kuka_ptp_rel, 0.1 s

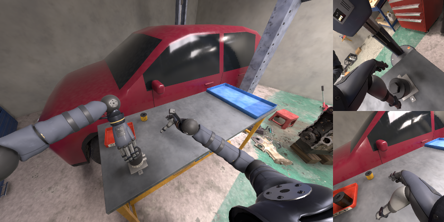R joints 21 41 -28 117 17 -65 97, 586 -200 174, 44 56 -70, 79 -62 0, 96, tips 15 -12 123, 21 106 124, 4 106 125, -12 107 122, -28 104 102. L joints 85 17 -88 78 113 -98 -114, 485 37 193, 15 -6 -99, 99 9 15, 96, tips 15 13 123, 21 -106 124, 4 -106 126, -12 -107 121, -28 -104 102. Torso joints 782. Base. Camera 131 -32 656, 73 -29 -62, -36 -93 0

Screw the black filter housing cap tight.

L: PTP_REL {A1 0.00, A2 3.85, A3 0.71, A4 6.36, A5 -1.96, A6 2.82, A7 1.41}
